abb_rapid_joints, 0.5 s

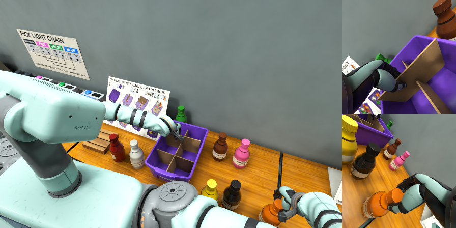R joints 71 127 -113 113 149 -21 -53, 266 -541 161, 0 0 -100, 98 22 0, 32, tips 13 14 105, 18 59 106, 3 58 106. L joints 84 13 -86 79 67 -85 115, 500 -99 132, 6 0 -100, -99 9 -6, 0, tips 13 -33 105, 19 -45 105, 4 -46 105. Torso joints 386. Base. Camera -141 -296 854, 72 25 -65, 30 -95 -3
T_ROB_R: MoveAbsJ [71.0,127.1,-113.4,113.2,149.0,-21.3,-53.0], vmax, fine, tool0;
T_ROB_R: g_MoveTo 31.8;
T_ROB_R: Set_thumb [12.9,14.3,105.0];
T_ROB_R: Set_index [17.8,59.4,106.0];
T_ROB_R: Set_middle [3.5,57.9,106.1];
T_ROB_L: MoveAbsJ [83.8,12.9,-86.1,79.1,67.2,-85.4,114.8], vmax, fine, tool0;
T_ROB_L: g_MoveTo 0.0;
T_ROB_L: Set_thumb [13.4,-33.5,104.8];
T_ROB_L: Set_index [18.7,-45.2,105.4];
T_ROB_L: Set_middle [4.0,-45.7,105.4];
Set_torso [386.4];
Set_base [0.0,0.0,0.0];

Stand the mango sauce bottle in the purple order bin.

T_ROB_R: MoveAbsJ [71.0,127.1,-113.5,113.3,149.0,-21.2,-53.1], vmax, fine, tool0;
T_ROB_R: g_MoveTo 13.6;
T_ROB_R: Set_thumb [15.9,45.8,94.4];
T_ROB_R: Set_index [17.1,37.6,98.6];
T_ROB_R: Set_middle [4.2,44.9,101.3];
T_ROB_L: MoveAbsJ [80.4,10.5,-89.2,75.4,61.8,-80.8,115.1], vmax, fine, tool0;
T_ROB_L: Set_thumb [14.8,-45.5,100.6];
T_ROB_L: Set_index [17.6,-37.6,102.4];
T_ROB_L: Set_middle [4.1,-41.1,103.3];
Set_base [0.0,0.1,0.0];
